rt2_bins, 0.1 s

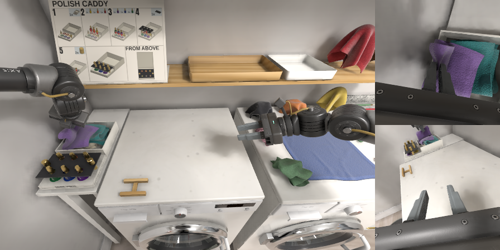R 530 -219 164, 25 88 -41, 96 -27 0, 38. L 652 455 127, 37 52 -77, 6 -84 -54, 7. Base. Head -3 41. Camera 135 -5 557, 75 -4 -66, -5 -100 0

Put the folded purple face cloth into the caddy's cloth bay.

0 128 128 128 128 128 128 166 128 126 125 125 127 128 244 128 128 128 128 128
